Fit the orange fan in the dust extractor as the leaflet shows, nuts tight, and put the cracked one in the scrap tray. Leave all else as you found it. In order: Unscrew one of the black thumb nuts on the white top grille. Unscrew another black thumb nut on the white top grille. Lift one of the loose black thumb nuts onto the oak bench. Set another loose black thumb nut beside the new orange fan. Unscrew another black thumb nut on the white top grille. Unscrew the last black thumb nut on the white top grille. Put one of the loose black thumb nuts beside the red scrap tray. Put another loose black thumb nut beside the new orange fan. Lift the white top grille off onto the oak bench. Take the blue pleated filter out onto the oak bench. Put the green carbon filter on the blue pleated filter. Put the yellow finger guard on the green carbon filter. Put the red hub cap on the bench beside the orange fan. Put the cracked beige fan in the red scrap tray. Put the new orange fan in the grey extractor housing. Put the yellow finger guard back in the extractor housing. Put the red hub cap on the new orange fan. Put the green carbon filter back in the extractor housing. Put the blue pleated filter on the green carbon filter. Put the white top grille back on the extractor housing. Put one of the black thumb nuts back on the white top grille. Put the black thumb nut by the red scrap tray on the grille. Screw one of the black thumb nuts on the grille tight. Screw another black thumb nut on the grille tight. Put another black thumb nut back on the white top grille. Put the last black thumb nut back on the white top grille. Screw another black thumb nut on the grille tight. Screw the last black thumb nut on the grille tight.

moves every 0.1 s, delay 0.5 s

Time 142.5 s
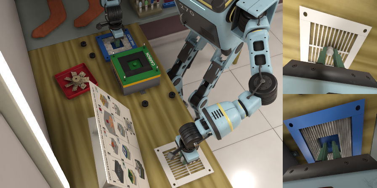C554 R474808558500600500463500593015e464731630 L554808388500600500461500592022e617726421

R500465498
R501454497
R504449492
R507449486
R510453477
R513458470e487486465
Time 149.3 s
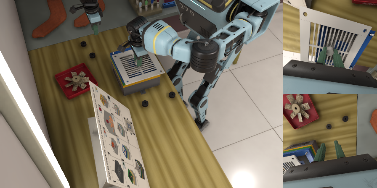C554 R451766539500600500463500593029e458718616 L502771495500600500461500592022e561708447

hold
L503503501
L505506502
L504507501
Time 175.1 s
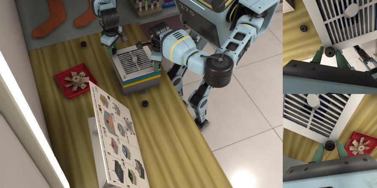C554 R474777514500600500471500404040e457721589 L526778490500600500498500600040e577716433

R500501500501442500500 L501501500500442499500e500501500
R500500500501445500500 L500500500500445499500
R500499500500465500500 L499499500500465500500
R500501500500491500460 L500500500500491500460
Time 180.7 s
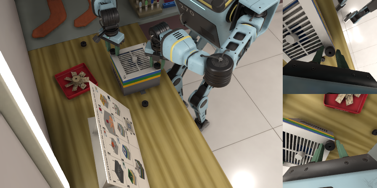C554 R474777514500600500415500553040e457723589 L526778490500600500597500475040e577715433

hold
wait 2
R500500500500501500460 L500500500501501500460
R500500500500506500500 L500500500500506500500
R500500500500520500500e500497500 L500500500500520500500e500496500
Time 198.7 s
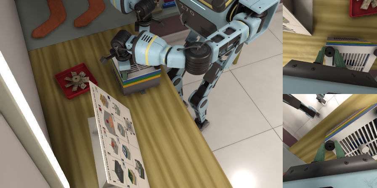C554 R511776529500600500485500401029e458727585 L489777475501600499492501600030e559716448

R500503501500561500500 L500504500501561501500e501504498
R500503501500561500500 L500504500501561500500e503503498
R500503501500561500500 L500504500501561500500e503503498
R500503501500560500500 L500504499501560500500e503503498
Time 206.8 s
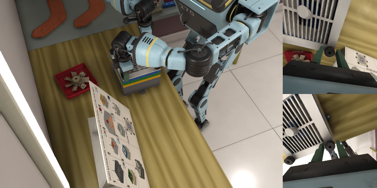C554 R511777529500600500461500592039e459730585 L489778475500600500558500418040e560718447

R500500500500442501500e499493498 L500499500500442499500
R500500500500442501500 L500500500500442499500
R500500500501442500500 L500500500500442500500e500498500
R500500500501442500500 L500499500500443500500
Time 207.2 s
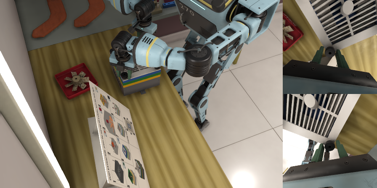C554 R511777529500600500405500532039e458729585 L489778475500600500600500491040e560717447

R500500500500442500500 L500499500501443500500e500497500
R500500500500442500500 L500501501501442499500
R500499500500442500500 L500500500500442499500
R500500500500442500500 L500500500500442500500e500499500
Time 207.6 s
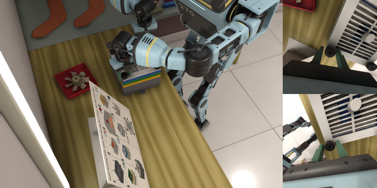C554 R511777529500600500409500459039e458727585 L489778475500600500579500561040e560718447

R500500500500442500500 L500500499500442500500
R500500500500443500500 L500500500500442500500e500497500
R500500500500443500500 L500501501501442500500
R500500500500442500500e499494500 L500499500501442500500
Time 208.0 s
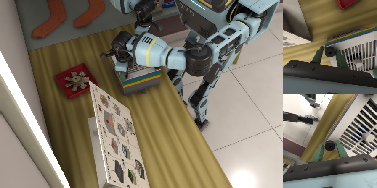C554 R511777529500600500472500404039e458725585 L489778475500600500506500600040e560717447

R500500500500442500500 L500500499501442499500
R500500500500442500500 L500500500500442499500e499497501
R500500500500442500500 L500500501500442499500
R500500500500444500500 L500499500500445500500
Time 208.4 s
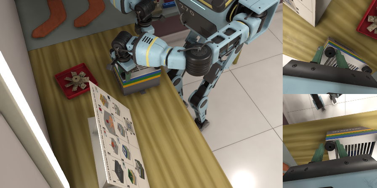C554 R511777529500600500562500422039e458724584 L489778475500600500422500562040e560716447

R500500500500465500500 L500500500500465500500
R500500500500491500460 L500501500500491500460
R500500500500521500500e500498500 L500500500500521500500e500497500
R500500500500545500500 L500500500500545501500
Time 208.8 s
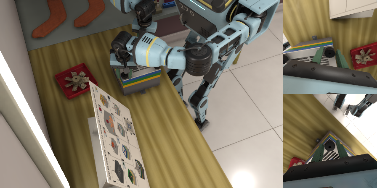C554 R511777529500600500599500485039e458722584 L489778475500600500400500492040e560716447

R500500500500556500500 L500500500500556501500
R500500500500558500500 L500500500500558501500e500500500
R500500500500558500500 L500500500500558501500
R500500500500558500500e500501500 L500500500500558501500
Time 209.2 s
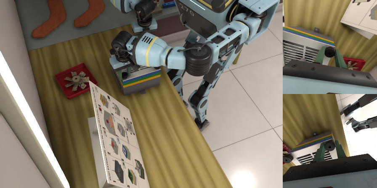C554 R511777529500600500598500521031e458722584 L489778475500600500410500457030e560716447

R500500500500558500500 L500500500500558501500
R500499500500558500500 L500500500500558501500e501500499
R500499500500558500500 L500500500500558501500
R500499500500558500500 L500500499501558501500
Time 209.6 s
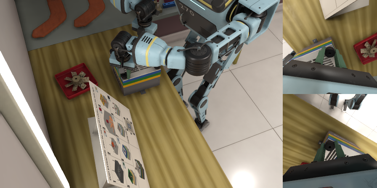C554 R511777529500600500583500444030e458723584 L489778475501600500407501536030e560716447

R500499500500558500500e500502501 L500500499501558501500e502500497
R500499500500558500500 L500500499501558501500
R500499500500558500500 L500499499501558501500
R500499500500558500500 L500499499501558501500e502500498
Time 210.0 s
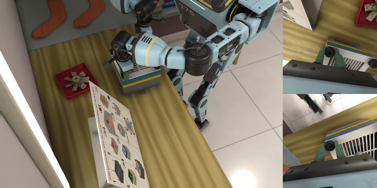C554 R511777529500600500512500401030e458724584 L489778475501600500466501594030e560717448

R500499500500558501500 L500499499501557501500
R500499500500558501500e499501501 L500499499501558501500
R500499500500558501500 L500499499501558501500
R500499500500558501500 L500499499501558501500e502499498
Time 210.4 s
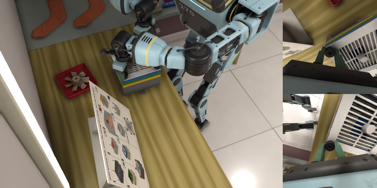C554 R511777529500600500433500426030e458725584 L489778475501600499549500587030e560717448

R500499500500558501500 L500499499501558500500
R500499500500558501500 L500499499501558500500
R500499500500558501500e500502500 L500499499501558500500e501500498
R500499500500558501500 L500499499501558500500
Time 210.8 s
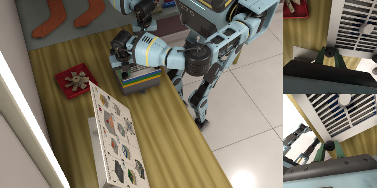C554 R511777529500600500400500502030e458727585 L489778475500600499598500520030e560717447

R500499500500557500500 L500499499501556500500
R500499500500539500500 L500499499501538500500
L499499499501516500500
R500499500500503500500
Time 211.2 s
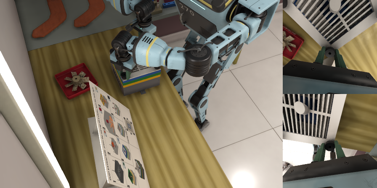C554 R511777529500600500436500577030e459730585 L489778475500600499580499439030e560718447

hold
R500499500500500500510 L499499499501499500510
R500499500500493500500 L499499499501493500500e500496500
R500499500500484500500 L500499499501484500500
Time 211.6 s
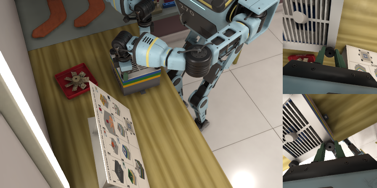C554 R511777529500600500497500600030e459731585 L489778475500600499525499403030e560718447

R500500500500468500500 L501500501501468500500
R500500501500453500500e500493498 L500500501501452499500
R500500500500445501500 L500500500500444499500
R500500500500442500500 L500500500500443499500e499497501
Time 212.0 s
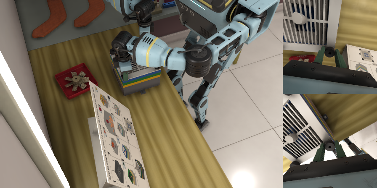C554 R511777529500600500494500600040e459731585 L489778475500600500528500404040e560717447

R500500500501442500500 L500500500500443500500
R500500500501442500500 L500500500500442500500
R500500500500442500500 L500500500500442500500e500499500
R500500500500442500500 L500500500501442499500
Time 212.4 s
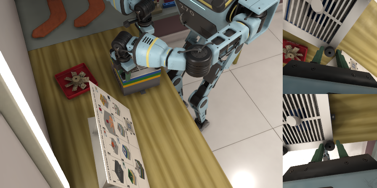C554 R511777529500600500446500584040e458730585 L489778475500600500572500431040e560718447

R500500500500442500500 L500500501501442499500
R500500500500442500500e499494499 L500500500500442500500e500498500
R500500500500442500500 L500500500500442500500
R500500500500442500500 L500499500500442500500
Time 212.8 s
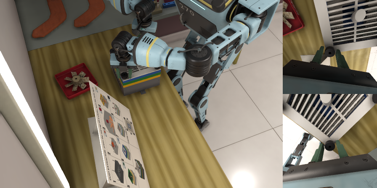C554 R511777529500600500400500503040e458727585 L489778475500600500598500519040e560717447

R500500500500442500500 L500500500500442499500e499498501
R500500500500442500500 L500500500501442499500
R500500500500442500500 L500500500501442500500
R500500500500443500500e500494500 L500500500500442500500e500498500
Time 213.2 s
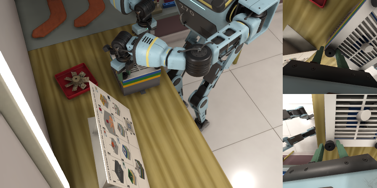C554 R511777529500600500432500427040e458726585 L489778475500600500550500587040e560717447

R500500500500442500500 L500500500500442499500
R500499500500442500500 L500499500500442500500
R500500500500442500500 L500501500500442500500e500499500
R500500500500442500500 L500500499500442500500
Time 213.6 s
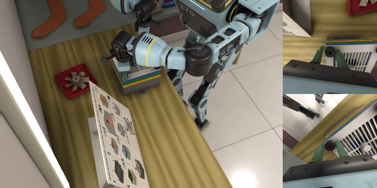C554 R511777529500600500501500400040e458725584 L489778475500600500477500597040e560717447

R500500501500442500500 L500500500501442500500e499497500
R500500501500442500500 L500500500501442500500
R500500500500443500500e500494499 L500499500500443499500
R500500499500460500500 L500500500500460499500
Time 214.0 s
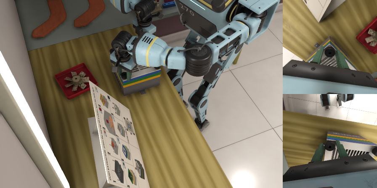C554 R511777529500600500576500435040e458723584 L489778475500600500412500547040e560717447

R500500500500486500460 L500500500500486500460
R500500500500516500500 L500500500500516501500
R500500500500541500500 L500500500500541501500e501499499
R500500500500554500500 L500500500500554501500
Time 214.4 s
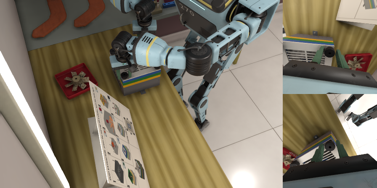C554 R511777529500600500599500514040e458722585 L489778475500600500407500464040e560716447

R500500500500557500500 L500500500500558501500
R500500500500558500500e500502500 L500500500500558501500e501500499
R500500500500559500500 L500500500500558501500
R500500500500558500500 L500500500500558501500
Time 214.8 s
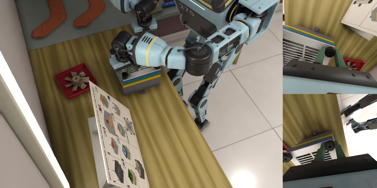C554 R511777529500600500598500520030e458721584 L489778475500600500409500459030e560716447

R500499500500558500500 L500499500500558501500e503501498
R500499500500558500500 L500499500501558501500
R500499500500558500500e500501501 L500499500501558501500e502499498
R499499500500558500500 L500499499501558501500
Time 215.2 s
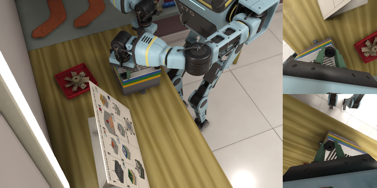C554 R511777529500600500580500440029e458722584 L489778475501600500409501540030e560716447

R499499500500559500500 L500499499501558501500
R500499500500558500500 L500499499501558501500e502500498
R500499501500558500500 L500499499501558501500
R500499501500558500500e500501501 L500499499501558501500
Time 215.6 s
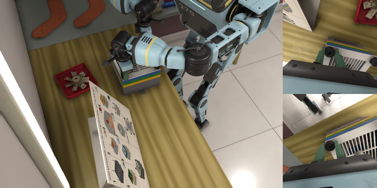C554 R511777529500600500497500400029e458724584 L489778475501600499481501598030e560717448

R500499501500558501500 L500499499501558501500
R500499501500558501500 L500499499501558501500e501499498
R500499501500558500500 L500499499501558500500
R500499501500558500500 L500499499501558500500
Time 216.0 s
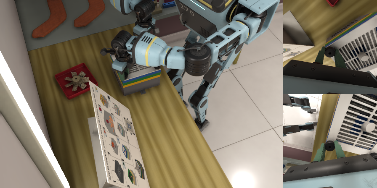C554 R511777529500600500429500429029e458726584 L489778475501600499553501585030e560717448

R500499501500558500500e500502500 L500499499501558500500e502500500
R500499501500558500500 L500499499501558500500
R500499501500558500500 L500499499501558500500
R500499501500557500500 L500499499501557500500e501500499
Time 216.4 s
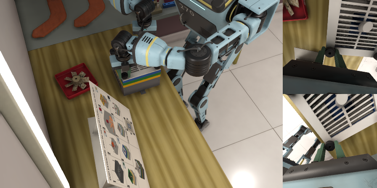C554 R511777529500600500400500507029e458727585 L489778475500600499599500515030e560717447

R501499500500543500500 L500499499501542500500
R501499500500520500500 L499499499500520500500
R501499500500505500500
hold
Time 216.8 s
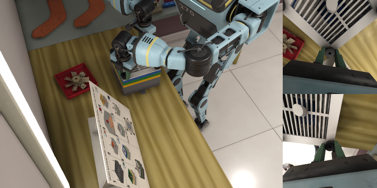C554 R511777529500600500449500586029e459730585 L489778475500600499569500427030e560718447

R501499500500500500510 L499499499501500500510
R501499500500494500500 L499499499501494500500
R500499500500486500500e499494500 L500499499500486500500
R500500500500471500500 L501500500500472499500
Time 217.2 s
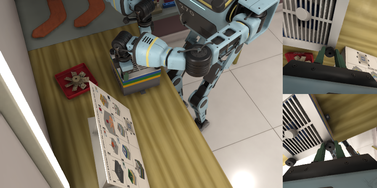C554 R511777529500600500486500599029e459731585 L489778475500600500536500407030e560717447

R500500501500455500500 L500500501500455499500e500498501
R500500500500445500500 L500500501500445500500
R500500500500443500500 L500500500500443500500
R500500500500443500500 L500500499501442500500e500499499
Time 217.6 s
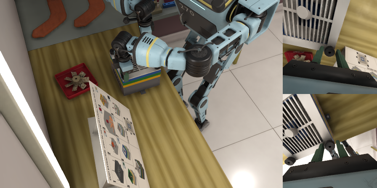C554 R511777529500600500480500598039e459731585 L489778475500600500541500409040e560718447

R500500500500442500500 L500500500501441500500
R500500500500442500500 L500500500500442499500
R500500500500442501500e500493499 L500500500500442499500e499498501
R500500500500442501500 L500500500500442500500
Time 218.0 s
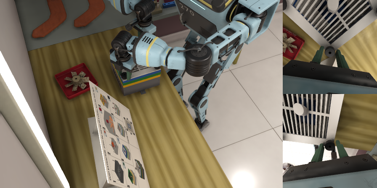C554 R511777529500600500424500565039e458729585 L489778475500600500589500454040e560717447

R500499500500442500500 L500499500500442500500
R500500500501442500500 L500500500501442500500e499499500
R499500500500442500500 L500500500501443500500
R500500500500442500500 L500500500500442499500
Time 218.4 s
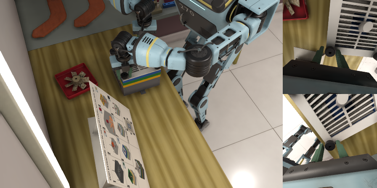C554 R511777529500600500401500485039e458728585 L489778475500600500593500537040e560718447

R500500500500442500500e499494500 L500500500500442499500e499499501
R500500500500442500500 L500500501500442500500
R500500500500442500500 L500500500501442500500e501498499
R500500500500442500500 L500500500501442500500
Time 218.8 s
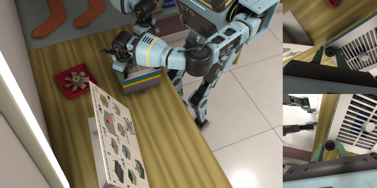C554 R511777529500600500456500410039e458725585 L489778475499600500523500597040e560717447

R500500500500442500500 L500499499500442500500
R500500500500442500500 L500500500500442499500e501498500
R500500500500442500500 L500500500501442499500
R500500500500442500500 L500500501500442500500
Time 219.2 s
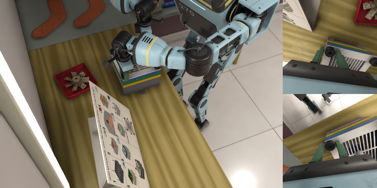C554 R511777529500600500539500408039e458723585 L489778475500600500441500581040e560716447

R500500500500442500500e500494499 L500501500500442500500e500498500
R500500500500442500500 L500500500500443500500
R500499500500456500500 L500500500501456500500
hold
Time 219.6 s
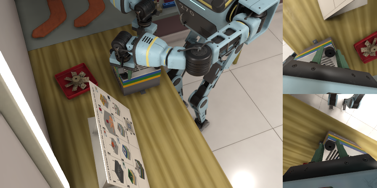C554 R511777529500600500595500469039e458722584 L489778475500600500400500509040e560716447

R500500500500508500460 L500500500500508500460
R500500500500533500500 L500500500499533500500e499498501
R500500500500547500500 L500500500499547500500
R500500500500551500500 L500500499500551500500
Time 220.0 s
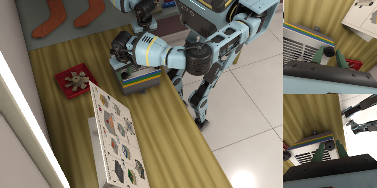C554 R511777529500600500591500541039e458721584 L489778475500600500420500440040e560716447

R500500500500551500500e500501500 L500500500499551501500e500500500
R500500500500551500500 L500500500499551501500
R500500500500551500500 L500500500500551501500
R500500500500551500500 L500500500500551501500e501500499
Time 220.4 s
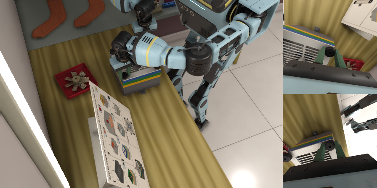C554 R511777529500600500598500519030e458721584 L489778475500600500409500459030e560716447

R500500500500552500500 L500500500500551501500
R500500500500551500500e500500501 L500500500500551501500
R500500500500551500500 L500500500500551501500
R500500500500551500500 L500500499500552502500
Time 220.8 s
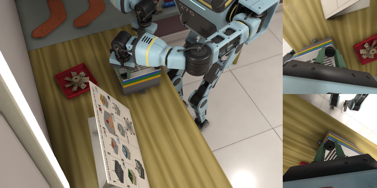C554 R511777529500600500580500440030e458723584 L489778475501600500409501541030e560717447

R500500500500549500500 L500499499500549502500e502499497
R500500500500545500500 L500499499501545501500
R500500500500538500500 L500499499501537501500
R500500500500529500500e500499500 L500499499501529501500
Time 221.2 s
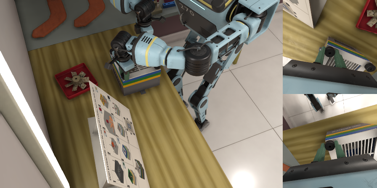C554 R511777529500600500516500401030e458724584 L489778475501600500462501592030e560717448

R500500500500518500500 L500499499501519501500
R500500500500509500500
L500499499501504501500
hold
